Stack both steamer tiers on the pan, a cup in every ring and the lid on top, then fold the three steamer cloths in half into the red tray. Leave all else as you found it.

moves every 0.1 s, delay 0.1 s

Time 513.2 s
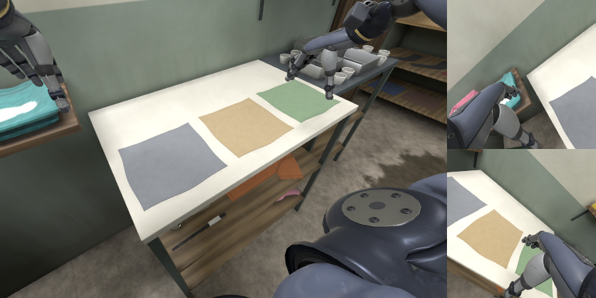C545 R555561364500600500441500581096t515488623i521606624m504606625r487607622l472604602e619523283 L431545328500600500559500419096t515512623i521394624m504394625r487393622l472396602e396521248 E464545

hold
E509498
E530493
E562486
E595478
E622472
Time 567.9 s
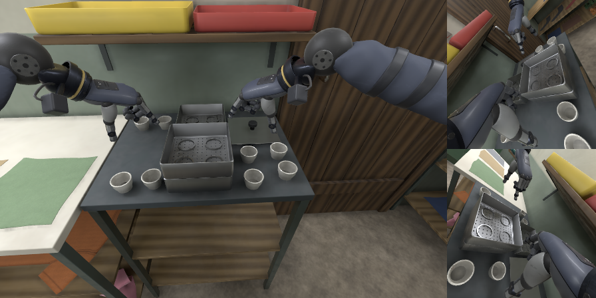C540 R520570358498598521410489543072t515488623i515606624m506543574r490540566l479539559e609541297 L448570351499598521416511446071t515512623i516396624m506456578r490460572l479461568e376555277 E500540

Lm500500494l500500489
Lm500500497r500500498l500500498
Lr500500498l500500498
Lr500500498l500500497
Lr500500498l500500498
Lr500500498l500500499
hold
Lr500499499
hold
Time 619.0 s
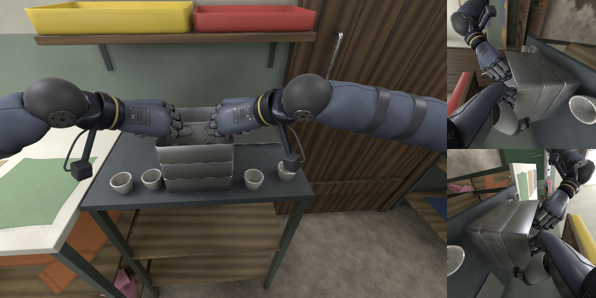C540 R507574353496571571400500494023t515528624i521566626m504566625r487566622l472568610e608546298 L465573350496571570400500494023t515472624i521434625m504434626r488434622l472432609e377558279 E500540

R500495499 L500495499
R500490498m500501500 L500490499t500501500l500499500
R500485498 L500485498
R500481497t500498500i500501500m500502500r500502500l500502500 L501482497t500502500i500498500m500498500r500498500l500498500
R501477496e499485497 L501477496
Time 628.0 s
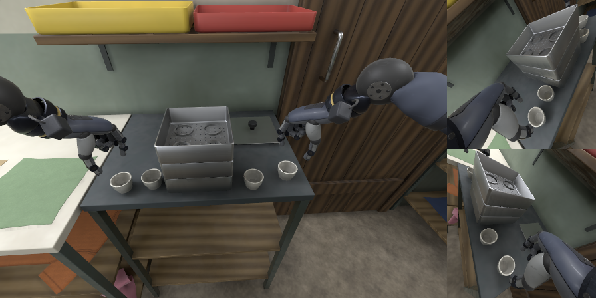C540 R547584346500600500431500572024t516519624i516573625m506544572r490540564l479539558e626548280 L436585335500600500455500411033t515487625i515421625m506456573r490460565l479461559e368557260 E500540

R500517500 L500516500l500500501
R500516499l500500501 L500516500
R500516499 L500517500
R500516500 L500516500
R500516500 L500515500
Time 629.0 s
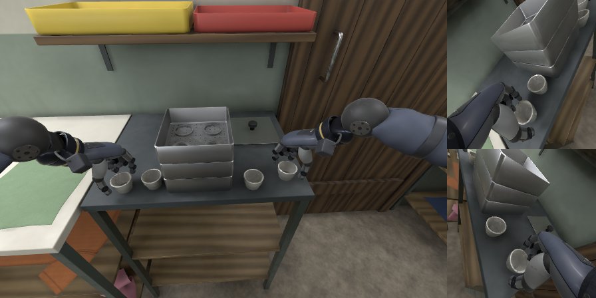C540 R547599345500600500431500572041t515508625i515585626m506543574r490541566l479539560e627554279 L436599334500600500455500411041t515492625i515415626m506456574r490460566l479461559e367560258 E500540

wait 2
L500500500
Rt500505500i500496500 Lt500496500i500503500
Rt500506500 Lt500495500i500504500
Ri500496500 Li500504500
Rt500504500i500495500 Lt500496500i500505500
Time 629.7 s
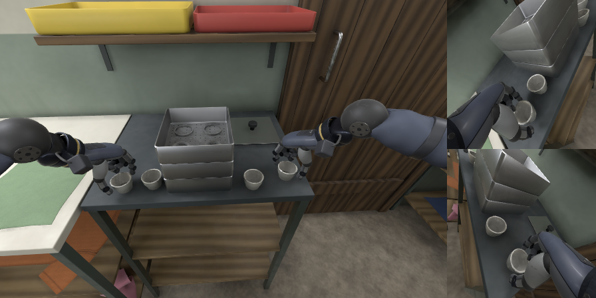C540 R547599345500600500431500572034t515513625i515581626m506543574r490541566l479539560e627554279 L436599335500600500455500411035t515487625i515418626m506456574r490460566l479461559e367560258 E500540

Rt500503500i500495500 Li500504500
Rt500503500i500495500 Lt500497500i500505500
Rt500503500i500495500 Lt500497500i500505500
Rt500504500i500499500 Lt500496500i500505500
Ri500496499r500500499 Lt500496500i500505500
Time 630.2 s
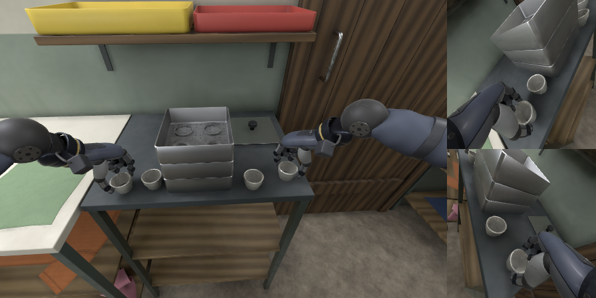C540 R547599345500600500431500572029t515516625i515577626m506543574r490541566l479539560e627554279 L436599335500600500455500411029t515484625i515424626m506456574r490460566l479461559e367560258 E500540

Rt501507499i501492499m500500498r500500497l500500498 Lt500498499i500503499
Rt501511498i501488498m500500497 Lt500493499i500507499m500500498r500500498l500500499
Rm500500497r500500497l501500497 Lt501489498i501511498m500500497r500500497l501500497
Rt501512498i501488498m500500497r500500497l501501497 Li501511498m500500497
Rm500500497r500500497 Lt501487498i501512498m500500497r500500497
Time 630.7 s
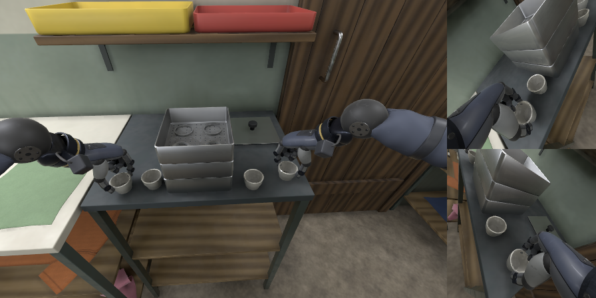C540 R547599345500600500431500572027t515518624i515575625m506544570r490540562l479540556e627554279 L436599335500600500455500411027t515483624i515426625m506456571r490460563l479461557e367560258 E500540

Rm500500497r500500497l500500498 Lm500500497r500500497l501500497
Rm500500497r500500497l500500498 Lm500500497
Lm500500497r500500497
Rm500500497r500501497l500501498 L500499500t500489499m500500497r500500497l500500498
R500496500t500510499i501489499m500500497l500501498 L500495500t500490499i501510499m500500497l500500498
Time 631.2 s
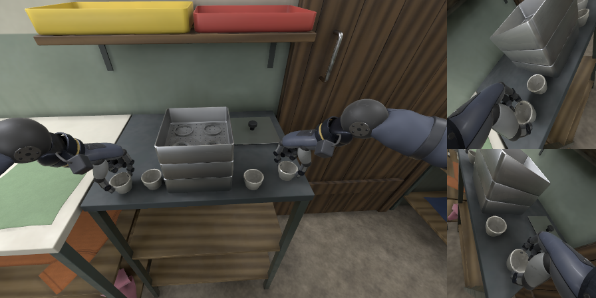C540 R547599345500600500431500572027t515518624i515575625m506544566r490541559l479540553e627554279 L436599335500600500455500411027t515483624i515426625m506456567r491460560l479461554e367560258 E500540

R500492500t500509499i501490499 L500490500t501491499m500500497r500499498
R500487500t501508499i501491499m500501498r499501499l500501498 L500485500i501509499l500499499
R500484500 L500480501t501492499m500499498r499499499
R500481501t501508499r499501499e498490501 L500474502i501508498r499499499e502491504
R500480502 L501470503r499499499l500499499
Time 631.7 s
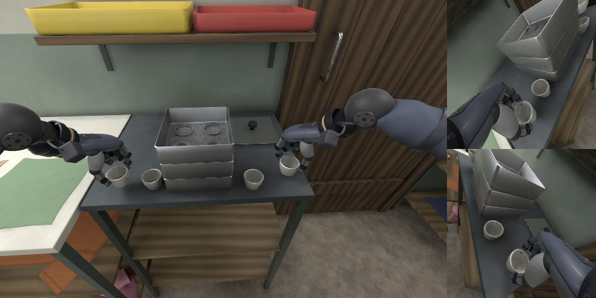C540 R547590346500600500431500572028t515517624i515575626m506545563r490542556l478542551e627551279 L436588335500600500455500411027t515483624i515426625m506455563r490459557l479460552e368557259 E500540

R499481503i500492499r500501500l500500501 L504468505500501500500r500498499
R497483503 L507467508499503500500
R497485504 L510468511499505500500
R496487505m500500501 L512469512500505500500i501508499m500500501
R495486505l501500500 L514470514500506500500l500500501
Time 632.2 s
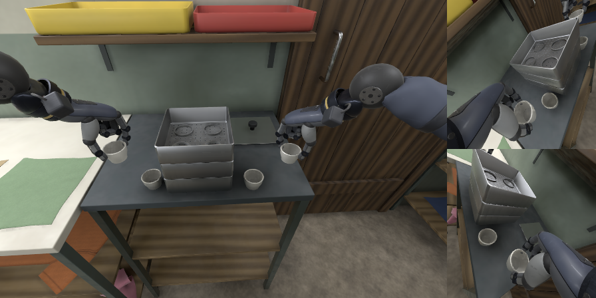C540 R545583348500600500431500572028t515517624i515575626m506545563r490543557l478542552e624548282 L440572340500600500449500414028t515483624i515426625m506455563r490457557l478459551e372553270 E500540

R495485505 L517472515500506500500
R494483505 L519474515501507500500
R493481506500499500500 L521476516501508500500
R492480506500498500500 L524479516500508500500e521487526
R492480506500497500500 L526482516500507500500e522485524
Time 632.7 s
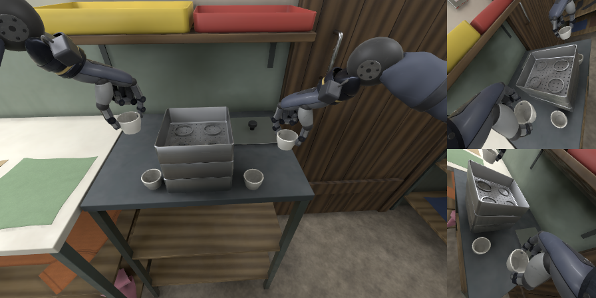C540 R542573351500600500430500571028t515517624i515575626m506545564r490543557l478542552e620544286 L451558349500600500438500422028t515483624i515426625m506455564r490457557l478459552e382547285 E500540

R492481505500497500500 L528488517500505500500
R493482504500497500500e492490506 L530493517501503500500
R493486504500497500500 L531497516
R494488503500498500500 L530500516
R494489503500498500500 L528503514500500500500
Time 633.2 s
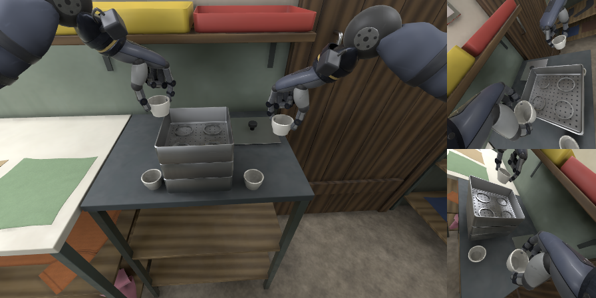C540 R538564353500600500426500568028t515517624i515575626m506545564r490543557l478542552e615540290 L468554358500600500434500425028t515483624i515426625m506455564r490457557l478459552e395542297 E500540

R494490503 L525505511
R496492502 L516511506
R498494501 L507516501
R498496501 L503517499
R498497501 L501514500
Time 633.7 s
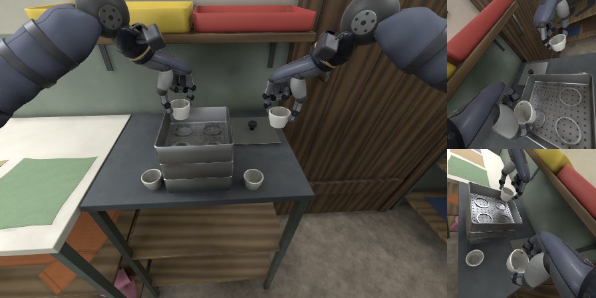C540 R536561355500600500425500567028t515517624i515575626m506545564r490543557l478542552e613538292 L476561361500600500434500425028t515483624i515426625m506455564r490457557l478459552e400545301 E500540

L500511500
R500499500 L500508499
Rt499507499
hold
hold
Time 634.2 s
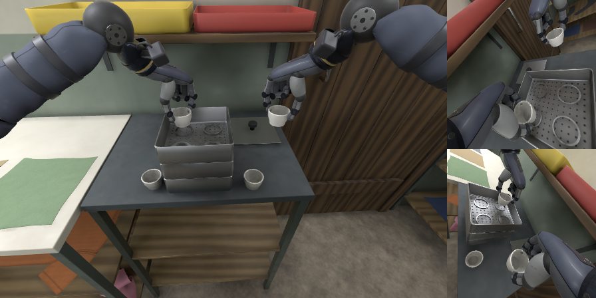C540 R536560355500600500425500567028t514517624i515575626m506545564r490543557l478542552e613538292 L476565361500600500434500425028t515483624i515426625m506455564r490457557l478459552e399547300 E500540

hold
L500504500
L500508500
Rt501508499 L500511500
L499512500
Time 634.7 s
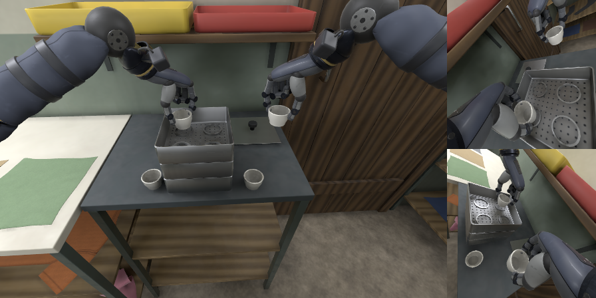C540 R535560355500600500425500567028t514517624i515575626m506545564r490543557l478542552e613538292 L476568361500600500434500425028t515483624i515426625m506455564r490457557l478459552e398548300 E500540

L499510499
L500506499
L500503500
hold
hold
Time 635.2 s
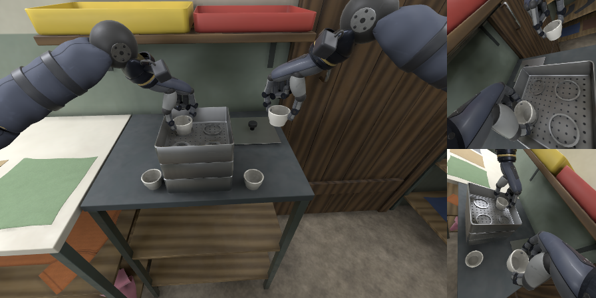C540 R536560355500600500425500567028t514517624i515575626m506545564r490543557l478542552e613538292 L476571361500600500434500425028t515483624i515426625m506455564r490457557l478459552e398550300 E500540

hold
Lt501496500i500504500
Rt502508499 Lt501500500i500501500
Lt500502500i500499500
Lt499503500i500497500
Lt499504500i500496500
Lt500505500i500494500m500501503r500501502l500500502
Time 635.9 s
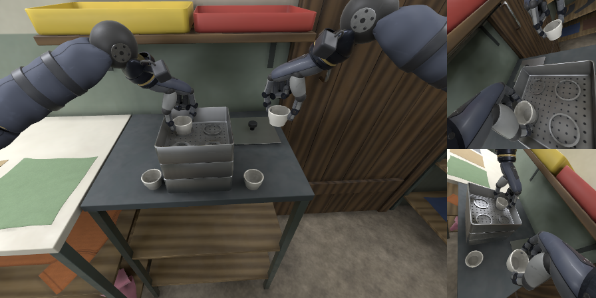C540 R536560355500600500425500567028t515517624i515575626m506545564r490543557l478542552e613538292 L476571361500600500434500425031t515486624i515423625m506455564r490457557l478459552e398550300 E500540

Lt500503500i500495500m500501505r500501504
Lm500500506l501502505
Lm500500506r500503504
Li500499500m500500505r500502504l500500503
Ll500500502
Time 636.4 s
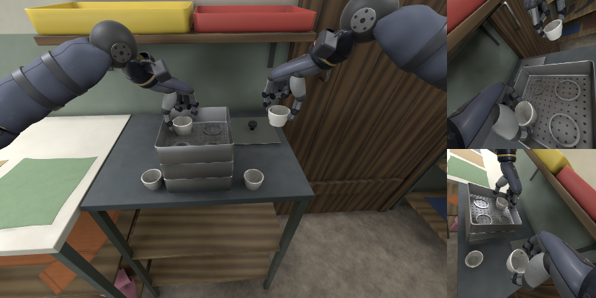C540 R536560355500600500425500567028t515517624i515575626m506545564r490543557l478542552e613538292 L476571361500600500434500425037t515489624i515418625m506456571r490460562l479461557e398550300 E500540

Lm500500502r500500502l500500502
Lr500500502
hold
Lr500499501
R499499500 L500498500r500499501
R499497500 L500494500
R497496500 L500488500e500491499
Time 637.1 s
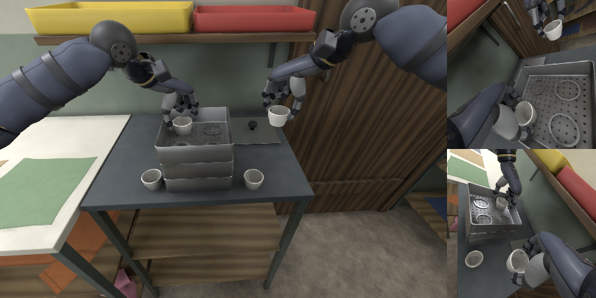C540 R535560355500600500425500567028t515517624i515575626m506545564r490543557l478542552e612537292 L476570361500600500434500425038t515489624i515417625m506456574r490460566l478461559e398550300 E500540

R496495501 L500483499
R492493502 L497481497500499500500t500501500i500499500
R485492503 L490482495500497500500
R481492504 L482484491500495500500t500502500i500498500
R481493504 L476489486500492500500
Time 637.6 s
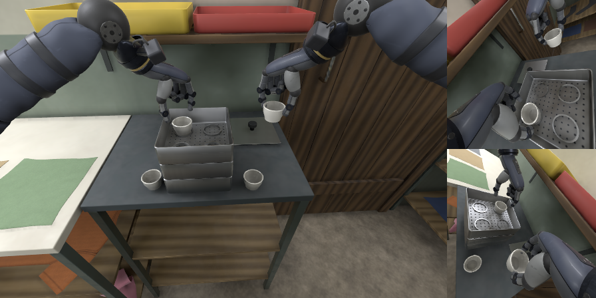C540 R530557356500600500425500567028t515517624i515575626m506545564r490543557l478542552e607535296 L473562359500600500436500423039t515490624i515417625m506456574r490460566l478461559e396545298 E500540

R481495503 L473493483500490500500i500498500
R481496503 L473496482500489500500
R478497504e483492508 L475499481499488500500
R472498505e480492509 L477503479499486500500
R469499505e477495511 L480508477500485500500
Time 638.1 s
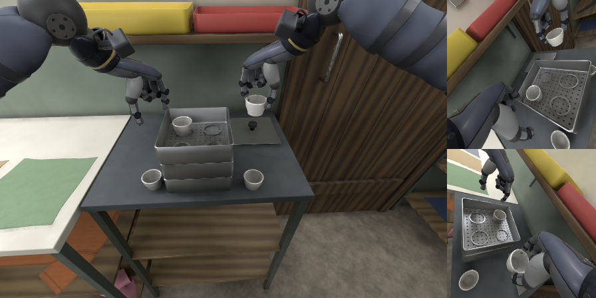C540 R517554359500600500425500567028t515517624i515575626m506545564r490543557l478542552e598531301 L457559348500600500456500410041t515491625i515415625m506456574r490460566l478461559e385545287 E500540

R468500505e475495511 L484513477500485500500
R469500504e475495510 L490519480499485500500
R471500504e476496509 L496525485499486500500
R474501504e479497507 L501528490500488500500
R479503504 L504530493500490501500
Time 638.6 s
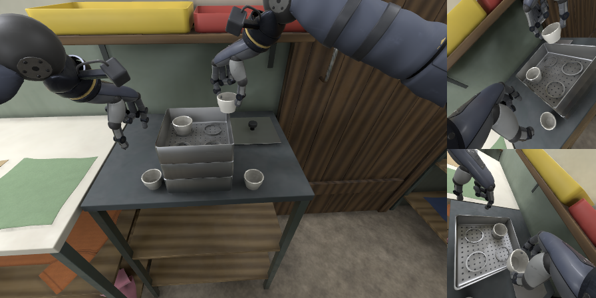C540 R502554361500600499425501567028t515517624i515575626m506545564r490543557l478542552e585529306 L453569339501600500480500402041t515491625i515415625m506456574r490460566l478461559e379548280 E500540

R485504503 L505530496499494501500
R491506501 L504527498500497500500e500506500
R494509500 L503525499
R497512499 L502522499
R498514499 L502518500
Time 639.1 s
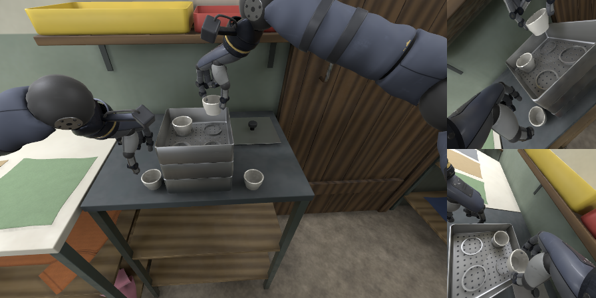C540 R495559362500600500425500567028t515517624i515575626m506545564r490543557l478542552e581531308 L454586337500600500488500401041t515491625i515415625m506456574r490460566l478461559e378553281 E500540

R500514500 L502515500
R500512500 L501511500
R500508500t500507499 L500508500
R500504500 L500505500
hold
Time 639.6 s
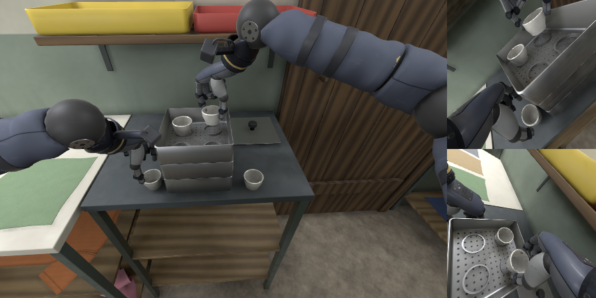C540 R495564362500600500425500567028t515517624i515575626m506545564r490543557l478542552e582533309 L455591337500600500488500401041t515491625i515415625m506456574r490460566l478461559e378555280 E500540

hold
R500500499
hold
R500501500 L500502500
R500504500 L501505500
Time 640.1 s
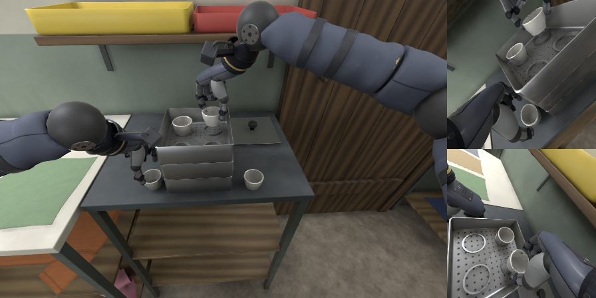C540 R495565362500600500425500567028t514517624i515575626m506545564r490543557l478542552e582534309 L455592338500600500488500401041t515491625i515415625m506456574r490460566l478461559e378555280 E500540

R500507500 L501508500
R500509500 L500510500
R500509500 L500511500
R500509499 L500510500
R500507499e502500499 L501509499
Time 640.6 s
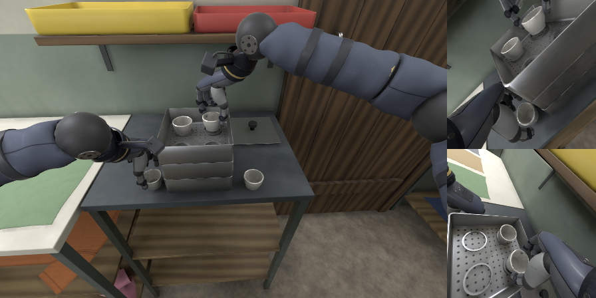C540 R495570362500600500425500567028t514517624i515575626m506545564r490543557l478542552e583536309 L455597338500600500488500401041t515491625i515415625m506456574r490460566l478461559e378558280 E500540

R500505500 L501507499
R500503500 L500504500
L500501500
hold
hold
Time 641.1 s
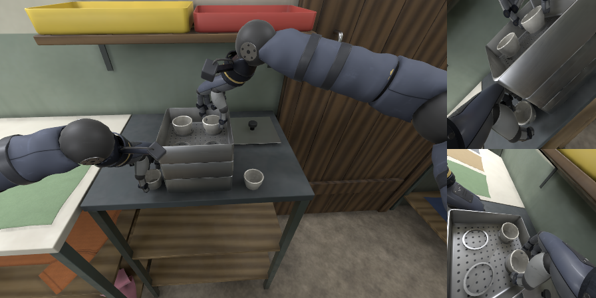C540 R495571362500600500425500567028t514517624i515575626m506545564r490543557l478542552e583536309 L455599338500600500488500401041t515491625i515415625m506456574r490460566l478461559e378558280 E500540

Rt500504500i500496500 Lt500496500i500505500
Rt500501500i500499500
Rt500498500i500501500 Lt500496500i500505500
Rt500497500i500503500 Lt500497500i500505500
Rt500496500i500504500 Lt500497500i500505500
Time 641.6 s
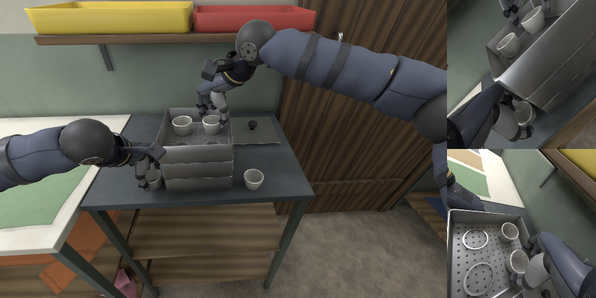C540 R495571362500600500425500567032t514514624i514577626m506545564r490543557l478542552e583536309 L455599338500600500488500401033t515487625i515421625m506456574r490460566l478461559e378558280 E500540

Rt500494500i500508500m500499503r500499502l500499502 Lt500497500i500505500
Rt501497500i501506500m500499505r500498503l500498503 Lt500496500i500505500
Rm500499507r500497504l501498503 Lt500496500i500505500
Rm500500506r500497504l501498503 Lt500498500i500502500
Rm500500505r500500505l501498503 Lt501494499i501506499m500500499r500500499l501500499
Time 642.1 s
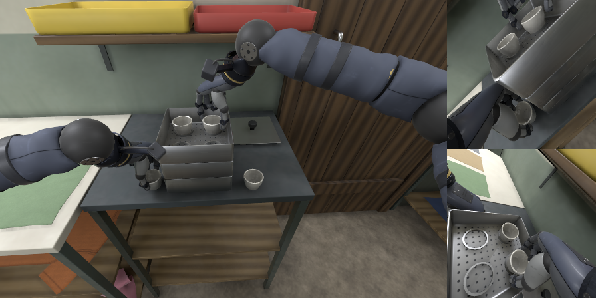C540 R495571362500600500425500567038t515510624i515583626m506543571r490540561l479539555e583536309 L455599338500600500488500401029t515485625i515425626m506456574r490460566l478461559e378558280 E500540

Ri500499499 Lt501490498i501510498m500500497r500500497l501500497
Rr500501503l500500502 Lt501489498i501511498
Rr500500502 Lt501488498i501512498m500500497r500500497
Lt500488499m500500497r500500497l500500498
Rl500501501 Li501512498m500500497l501499498
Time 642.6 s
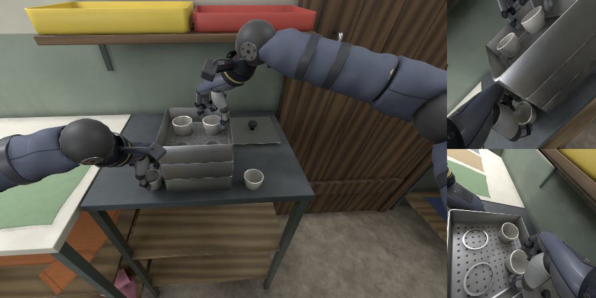C540 R495571362500600500425500567038t515510624i515582625m506543574r490540565l479538558e583536309 L455599338500600500488500401027t515483624i515426625m506456570r490460562l479461556e378558280 E500540

Lm500500497r500500497l501499498
Rl500501501 Lm500500497r500500497l500499498
R500498500 L500498500t500490498i501511498m500500497l500500498
R500494500 L499494500t500491499i501510499m500500497r500499497l500500498
R500490500 L499488500i501509499m500500497l500499498
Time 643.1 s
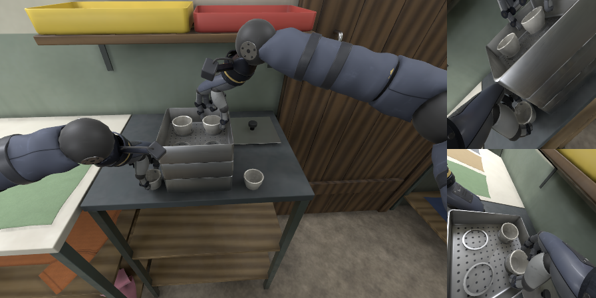C540 R495569362500600500425500567038t515510624i515582625m506543574r490540566l478539559e583535309 L455597337500600500488500401028t515483624i515426625m506456565r491459558l479460552e378558280 E500540

R500487499 L499484500t500492499m500499498
R501485499 L499479500r499499499
R501485500 L498475500i501508499r499498499e499487499
R504487498i500501500 L498472500500501500500
R511489494500502500500 L497470500499503500500t500492499r500499500
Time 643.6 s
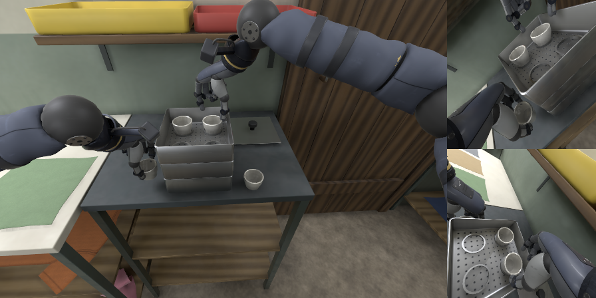C540 R495563361500600500425500567038t515510624i515583625m506543574r490540566l478539559e582532308 L454586338500600500488500401028t515484624i515426626m506455563r490458556l478459551e378553280 E500540

R519491491500504500500t500499500i500502500 L498469499499505500500
R526492489500506500500 L498471500500506500500m500500501
R528494487500507500500t500498500i500502500e527494486 L498473500500507500500l500500501
R528495486500507500500e527495485 L498474500500508500500
R527497484500507500500e525496485 L499475500500510500500
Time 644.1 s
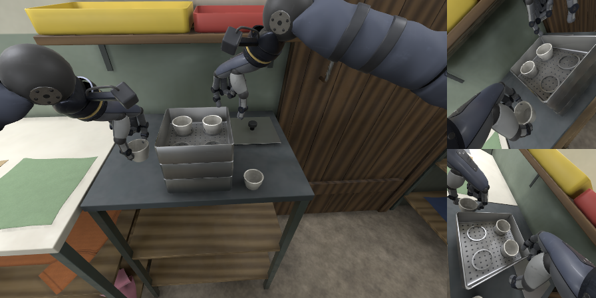C540 R509559355500600500433500575040t515509624i515585625m506543574r490540566l478539559e595530302 L453570338500600500476500403028t515484624i515426626m506455564r490457557l478458552e378548279 E500540

R526500482500508500500 L501475501500511500500
R524504481499509500500 L505475502500512500500
R522508480499510500500 L510476502500513500500
R519514480500511499500 L515479502500513500500
R515518481500510499500 L520483503501514500500
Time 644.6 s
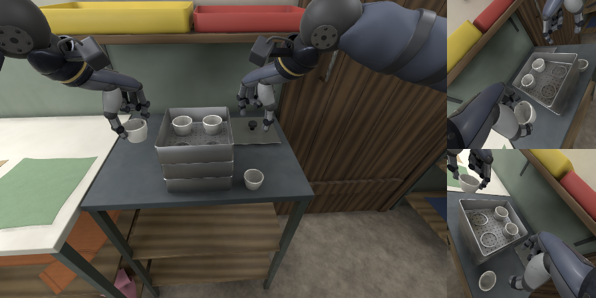C540 R522563343500600501450499586041t515509624i515585625m506543574r490540566l478539559e608530293 L458556339500600500451500413028t515484624i515426626m506455564r490457557l478458552e381544283 E500540

R510521484499509500500 L524489504501514500500e514493515
R504524487499507500500 L528496504500512500500e516493516
R500526491500505500500 L530500504500510500500
R498527494500504500500e500505502 L529502505500508500500
R497526496 L524504504500505499500
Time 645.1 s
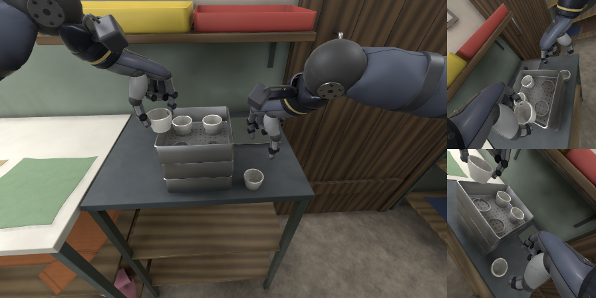C540 R524575338500600500459499591041t515509624i515585625m506543574r490540566l478539559e612533292 L472555341500600500435500424028t515484624i515426626m506455564r490457557l478458552e390541292 E500540

R497525497500501500500 L515506502500503499500
R498524498 L506509501500501500500
R498521500 L503513500t499493499r500500501
R499517500 L502515499
R499514500 L501514499
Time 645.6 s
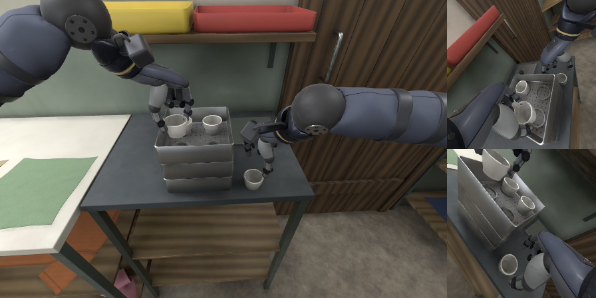C540 R523589337500600500460500592041t515509624i515585625m506543574r490540566l478539559e611538294 L477561341500600500433500425028t514484624i515426626m506455564r490457557l478459552e392544294 E500540

R499510500 L500511500
R499507500 L500508500
R500505499 L500505500
hold
hold
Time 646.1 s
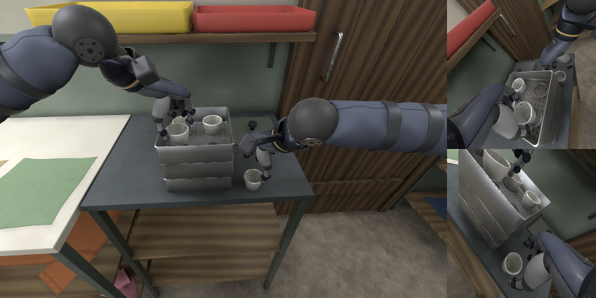C540 R522592337500600500460500592041t515509624i515585625m506543574r490540566l478539559e611540294 L477565341500600500433500425028t514484624i515426626m506455564r490457558l478459552e392546294 E500540

R500499500
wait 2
R500503500 L500503500
R500507500 L500506500
R500510500 L500508500
R500510500e499502501 L500509499
R500510500e499501501 L500509499
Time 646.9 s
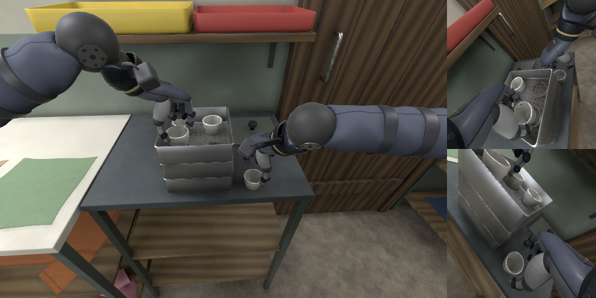C540 R522595338500600500460500592041t515509624i515585625m506543574r490540566l478539559e611542295 L477567341500600500434500425028t514484624i515426626m506455564r490457558l478459552e391547294 E500540

R500509499 L500508499
R500508499 L500506500
R500506500 L500504500
L500502500
hold
